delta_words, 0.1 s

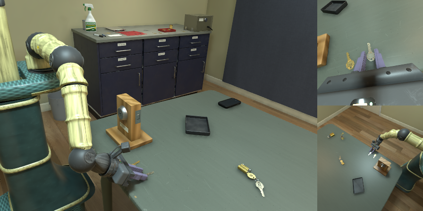R -31 566 623, 71 57 40, 49 0 -87, 25. Camera 581, 2 44 90, 100 -5 0

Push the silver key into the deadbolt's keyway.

R left 1 up 4 away 1 tipaway 0 close 8
